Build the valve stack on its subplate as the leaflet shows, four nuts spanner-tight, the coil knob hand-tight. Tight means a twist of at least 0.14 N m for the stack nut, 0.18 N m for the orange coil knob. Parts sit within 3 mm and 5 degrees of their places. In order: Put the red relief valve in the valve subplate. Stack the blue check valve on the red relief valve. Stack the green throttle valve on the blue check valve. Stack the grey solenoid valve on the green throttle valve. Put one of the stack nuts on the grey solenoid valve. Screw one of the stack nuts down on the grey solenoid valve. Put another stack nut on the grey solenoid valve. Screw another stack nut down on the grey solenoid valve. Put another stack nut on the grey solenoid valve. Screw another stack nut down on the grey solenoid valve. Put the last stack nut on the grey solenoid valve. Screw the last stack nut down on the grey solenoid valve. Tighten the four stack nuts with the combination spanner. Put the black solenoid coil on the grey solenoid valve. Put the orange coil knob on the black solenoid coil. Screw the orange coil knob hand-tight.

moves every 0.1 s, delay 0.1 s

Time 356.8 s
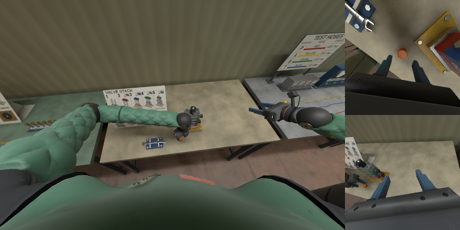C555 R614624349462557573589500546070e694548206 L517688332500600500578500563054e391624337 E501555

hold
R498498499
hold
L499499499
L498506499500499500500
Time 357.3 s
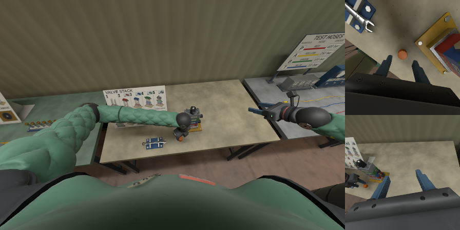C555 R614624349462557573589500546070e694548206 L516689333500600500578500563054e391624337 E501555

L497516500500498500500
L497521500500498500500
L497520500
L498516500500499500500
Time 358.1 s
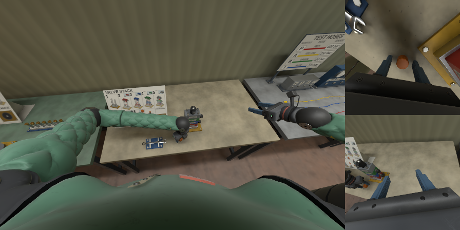C555 R614624349462557573589500546070e694548206 L516700333500600500576501565054e391629333 E501555

hold
L499499499500500499460
L499499499500500499460
L499499499501500500460
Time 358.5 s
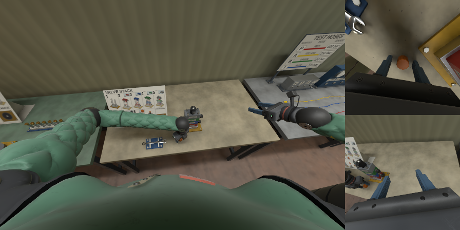C555 R614624349462557573589500546070e694548206 L515700333500600500576500565046e390629333 E501555

L500498499501500500465
L500498499500500500500
hold
hold
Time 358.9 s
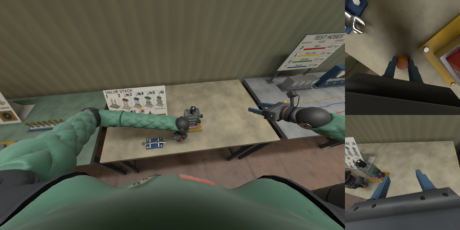C555 R614624349462557573589500546070e694548206 L516700333500600500576500565030e390629333 E501555

hold
L499487499e502493506
L499474500e502489510
L500464502500499500500e502487511
L501459502500498500500e503487512
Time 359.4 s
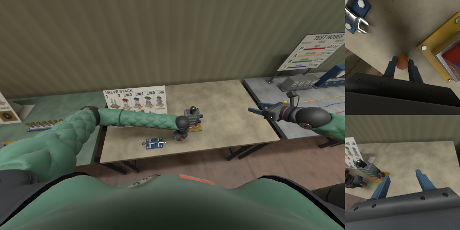C555 R614624349462557573589500546070e694548206 L516695333500600500576500565030e390627335 E501555

L503449504500497500500e505483515
L503444505500497500500e507481516
L504440506500496500500e508479517
L503440506500496500500e510479518
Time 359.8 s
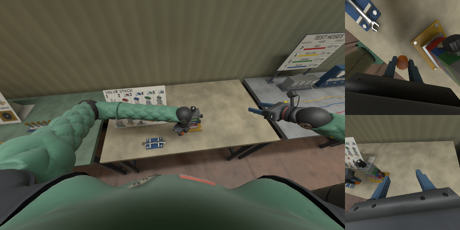C555 R614624349462557573589500546070e694548206 L517675335500600500573500568030e391620340 E501555

L504441506499496500500e512479518
L504441507500496500500e513478518
L506441509500495501500e516477519
L509444513500492501500e518474521
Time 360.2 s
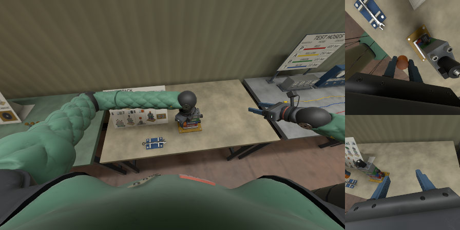C555 R614624349462557573589500546070e694548206 L519650338501600500569499572030e394611347 E501555

L515454523500487500500e520462525
L521466532500482500500e523465523
L525480539500478500500e526482516
L526492539500478499500e528497509
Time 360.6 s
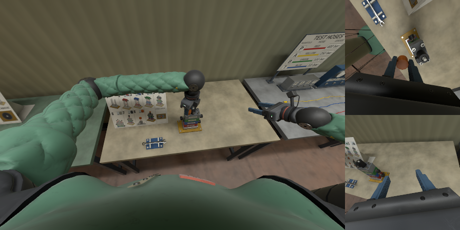C555 R614624349462557573589500546070e694548206 L525631348500600500555500584030e401597356 E501555

L519498530501483499500
L511499519501489499500
L504499508501494500500
hold
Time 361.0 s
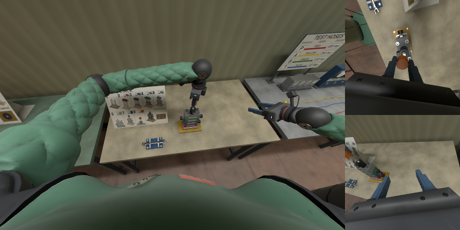C555 R613624349462557573589500546070e693548206 L534630361500600500532500595030e409596358 E501555

L499499499
hold
hold
hold
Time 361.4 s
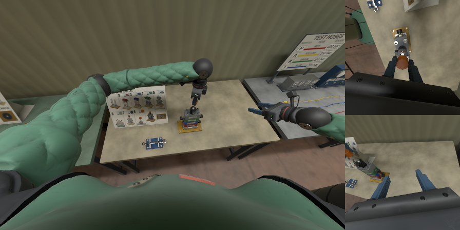C555 R614624349462557573589500546070e694548206 L534630362500600500530500595030e410596359 E501555

hold
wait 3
L499509498
L499519499
L499522499
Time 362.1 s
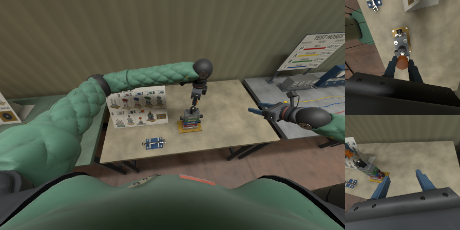C555 R614624349462557573589500546070e694548206 L534631362500600500530500595030e410597359 E501555

L499518499
L499512499
L499507499
L499504499
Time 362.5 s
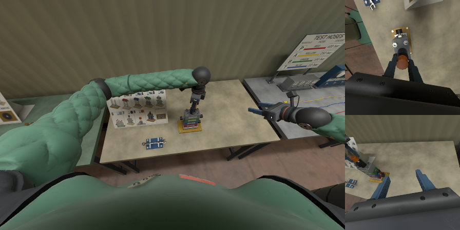C555 R614624349462557573589500546070e694548206 L534640361500600500530500595030e409601357 E501555

L499503499
hold
L499500498
hold
hold
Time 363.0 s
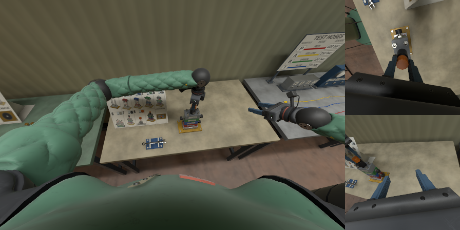C555 R614624349462557573589500546070e694548206 L534641362500600500530500595030e409602356 E501555

L500500498500523500500
L500500498500546500500
L500500498500557500500
L500500498500558500500
